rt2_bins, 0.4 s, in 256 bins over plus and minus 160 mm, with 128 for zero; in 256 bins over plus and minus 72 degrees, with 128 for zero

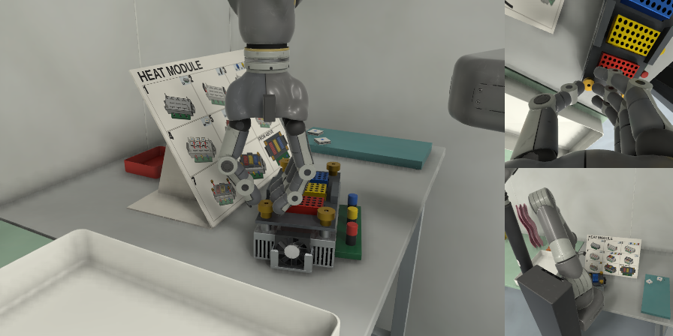R 337 297 110, -1 0 -100, -66 -75 1, 12, tips 0 -20 176, 30 17 178, 0 16 177, -30 17 178. Base. Camera -67 699 361, 69 -64 -35, -68 -73 0

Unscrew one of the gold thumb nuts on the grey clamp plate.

0 128 128 128 128 127 216 225 128 128 128 128 128 128 128 130 128 128 128 128 128 128 128
